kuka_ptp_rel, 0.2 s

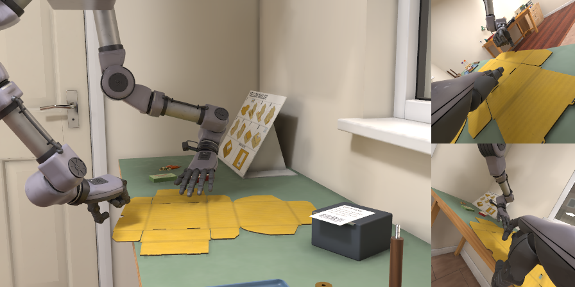R joints -52 3 88 127 -45 -138, 44 -68 831, 37 43 -82, 74 40 54, 25, tips 16 19 109, 23 75 110, 5 43 74, -11 40 66, -27 38 59. L joints 0 -6 74 35 -96 -119, 277 103 797, -7 -16 -98, 45 87 -18, 29, tips 55 -104 74, 30 -143 97, 5 -154 102, -20 -145 97, -44 -119 89. Torso joints 724. Base. Camera 3 -1272 1180, 23 96 -16, 97 -24 -1

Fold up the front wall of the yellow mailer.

R: PTP_REL {A1 2.13, A2 0.02, A3 -4.84, A4 3.52, A5 -3.86, A6 -3.12}
R: GRIP(25.0)
L: PTP_REL {A1 -2.47, A2 -0.09, A3 2.13, A4 4.45, A5 6.62, A6 7.02}
L: GRIP(29.1)
